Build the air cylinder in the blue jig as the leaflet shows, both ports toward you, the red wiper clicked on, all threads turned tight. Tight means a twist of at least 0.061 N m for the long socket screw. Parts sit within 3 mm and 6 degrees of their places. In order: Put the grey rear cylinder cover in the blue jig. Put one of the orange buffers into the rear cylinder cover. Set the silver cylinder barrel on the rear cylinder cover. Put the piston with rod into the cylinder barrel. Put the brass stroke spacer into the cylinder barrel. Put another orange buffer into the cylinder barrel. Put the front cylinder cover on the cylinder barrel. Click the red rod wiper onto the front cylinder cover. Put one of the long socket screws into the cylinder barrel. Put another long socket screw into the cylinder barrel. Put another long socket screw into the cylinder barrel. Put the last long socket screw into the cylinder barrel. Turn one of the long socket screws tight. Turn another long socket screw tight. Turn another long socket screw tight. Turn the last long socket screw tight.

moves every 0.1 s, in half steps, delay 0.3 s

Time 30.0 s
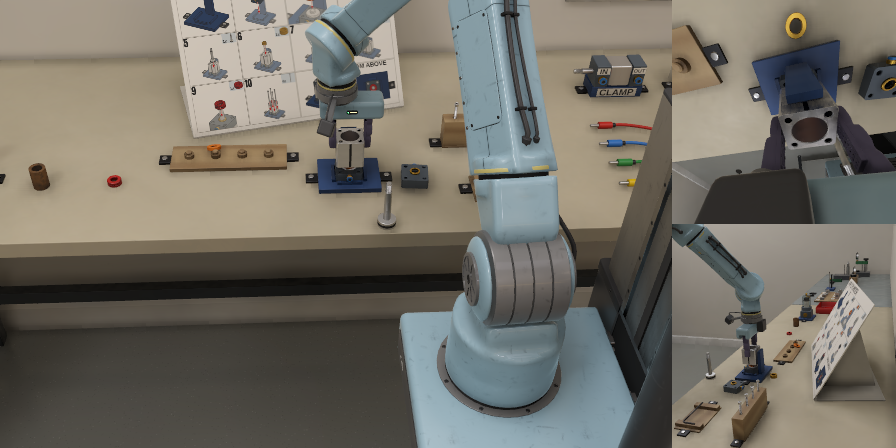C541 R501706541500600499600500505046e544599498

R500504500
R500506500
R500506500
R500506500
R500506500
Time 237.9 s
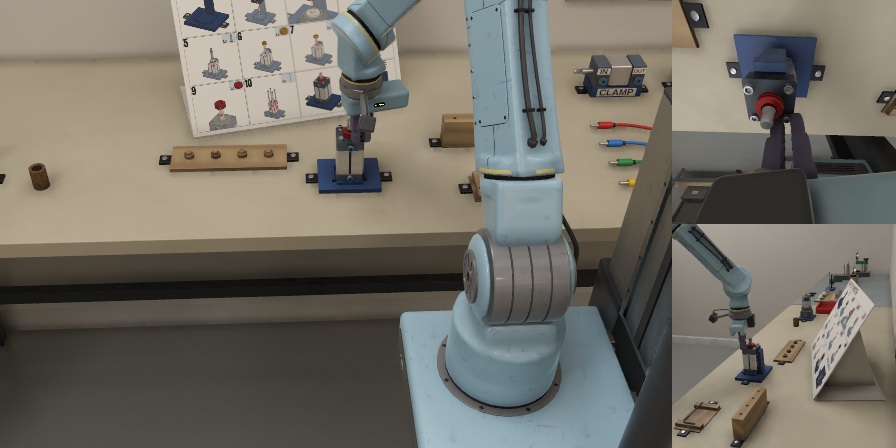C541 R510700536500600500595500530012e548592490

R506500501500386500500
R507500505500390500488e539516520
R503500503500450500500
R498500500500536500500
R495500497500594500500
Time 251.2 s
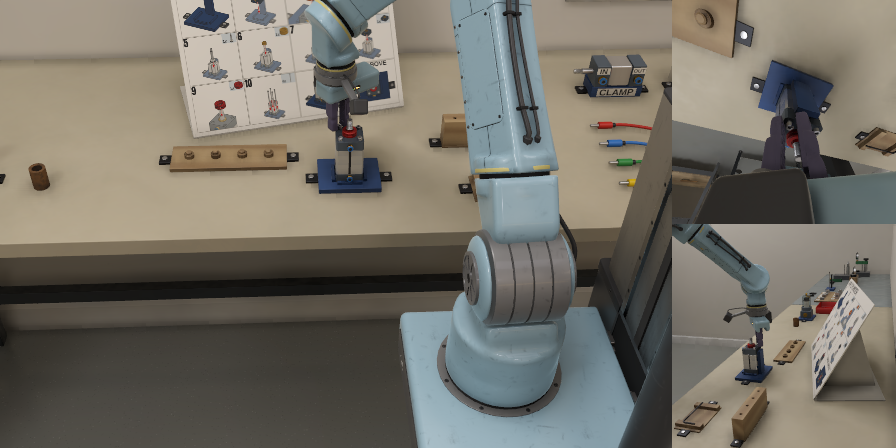C541 R500700545501600500566500575013e546599498

R500500500500516500500
R499500504500588502500
R497500507500614500500e473492488
R499500506500616500500
R501500506500616500500
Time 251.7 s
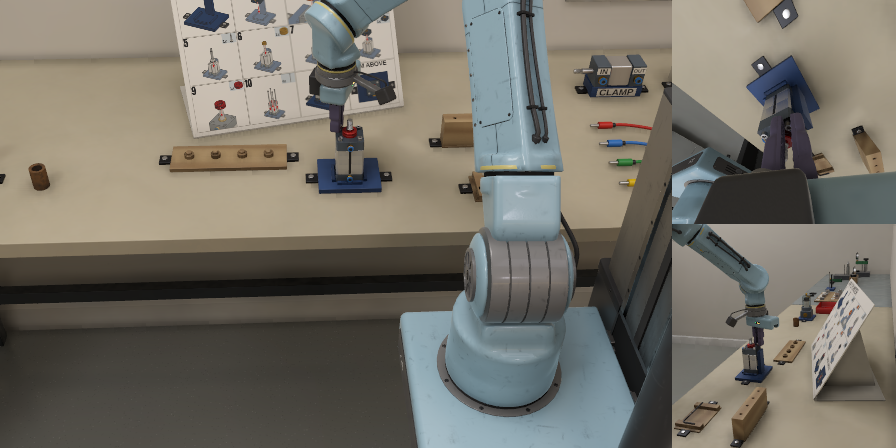C541 R501700545500600500538500592007e549600500

R501500504500580500510
R498500498500490500506
R497500495500414500500e526508515
R499500494500386500500
R501500494500382500500
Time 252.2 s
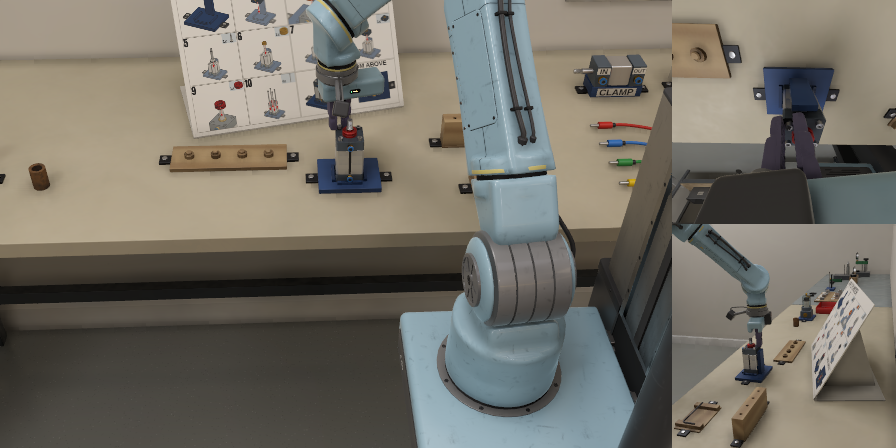C541 R501700546500600500595500530014e542598496

R503500493500386500500
R503500497500414500487e527510512
R502500502500500500500
R499500504500578500500
R497500505500610500500
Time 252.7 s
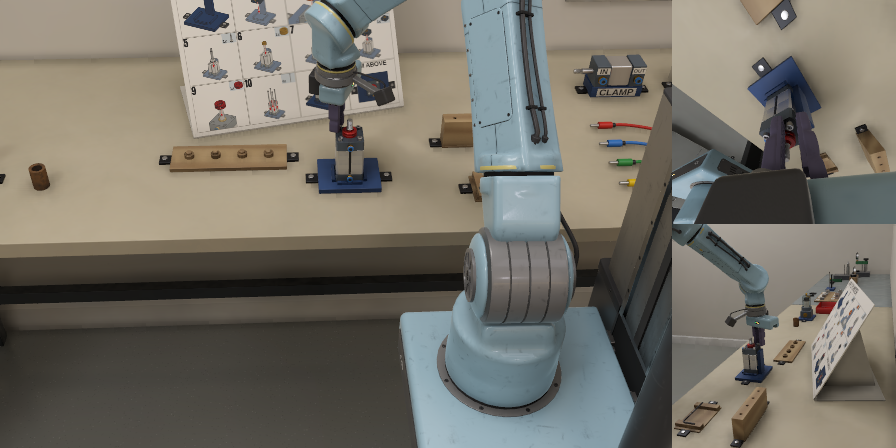C541 R501700544500600500524500597011e549600500

R499500506500616500500e471492488
R501500506500618500500
R501500504500596500510
R498500498500508500506
R497500497500426500500e521508512
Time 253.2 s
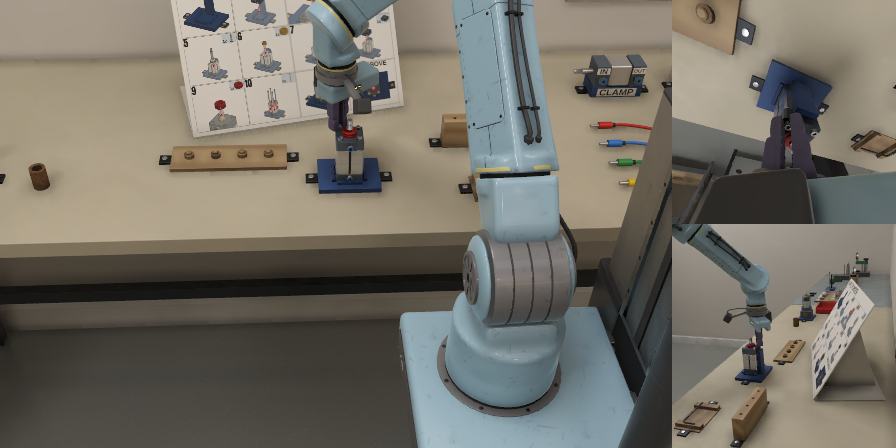C541 R501700546500600500590500543007e544598497

R499500494500388500500
R501500494500384500500
R503500493500384500500e533510517
R503500497500404500487
R502500502500482500500
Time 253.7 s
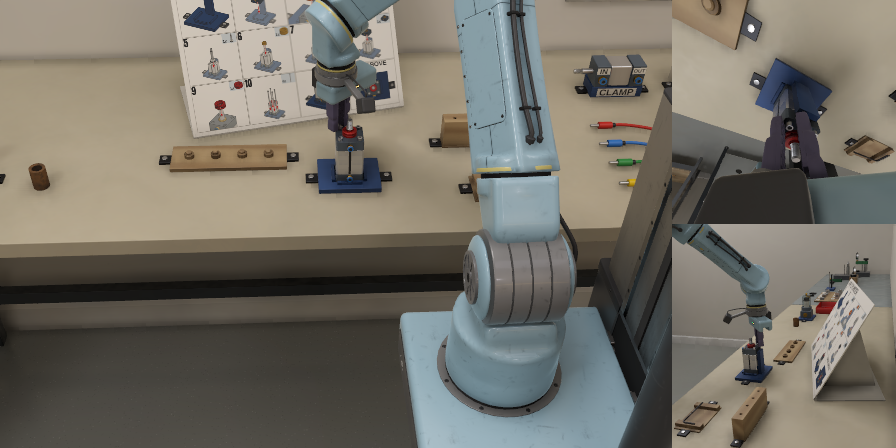C541 R500700545500600500564500577013e546599498

R499500504500566500500
R497500507500608500500e473492488
R499500506500614500500
R499500506500616500500
R501500504500614500500e470492486
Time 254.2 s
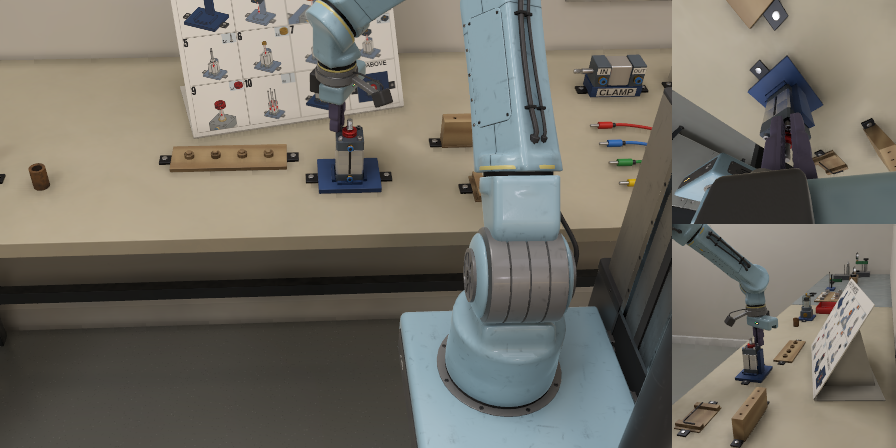C541 R501700545500600499551501586007e549600500

R500500502500572500500
R500500500500526500500
R498500500
hold
R498500500500494500510
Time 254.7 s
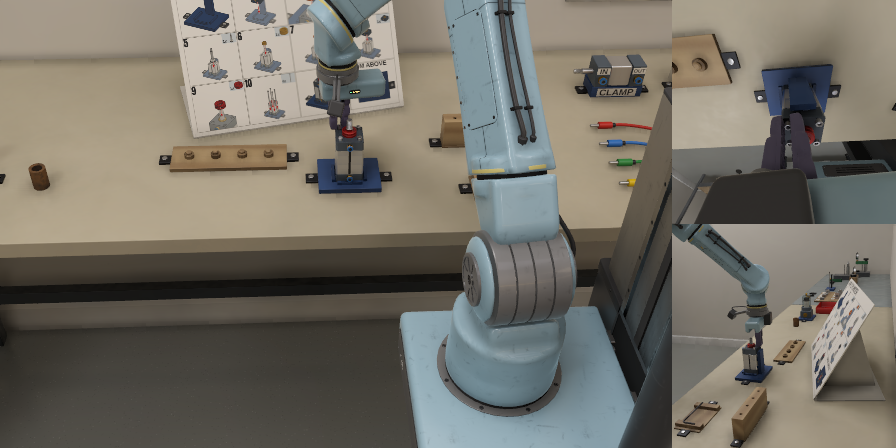C541 R501700546500600500598500517007e542598496

R497500497500456500506
R496500493500410500500
R498500492500388500500e534510515
R500502492500384500500e537512518
R503502493498386500500e535512517
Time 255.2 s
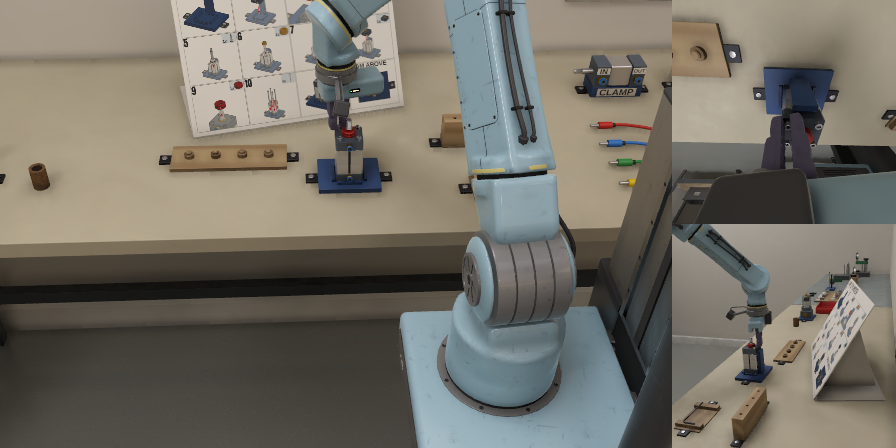C541 R501700546501600500592500539007e542598497

R503500495498394500490
R502500500500464500500
R499500504500552500500
R497500505500602500500e477490489
R499500506500616500500
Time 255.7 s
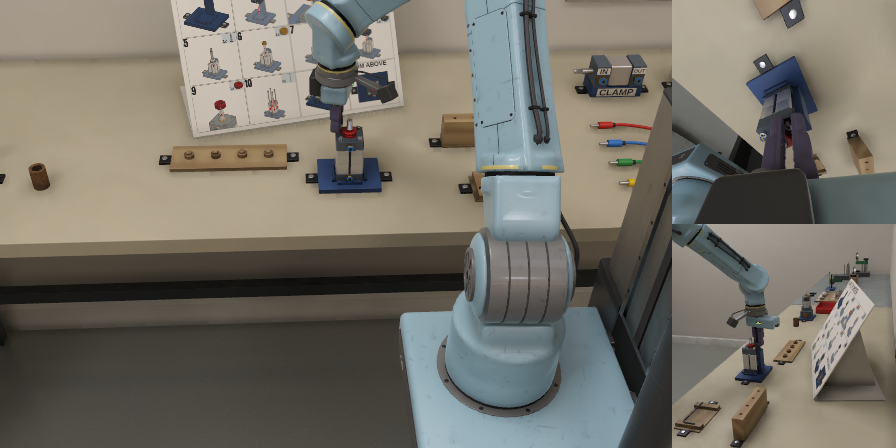C541 R501700544500600499518500598007e551601501

R501500506500618500500
R501500506500614500510
R498500502500548500505
R497500497500452500500e516504507
R499500494500398500500
